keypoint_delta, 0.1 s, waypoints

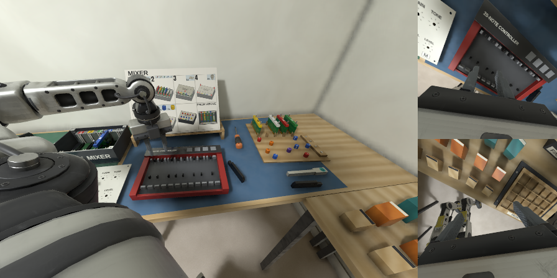R 475 207 -153, 0 100 0, 77 0 -64, 110. L -176 322 363, -1 100 0, 88 0 47, 37. Base. Head 40 37. Camera 456, 0 61 80, 100 0 0

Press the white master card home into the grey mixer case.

R500501501 L529500498502500502504501497 B500500500 E498500
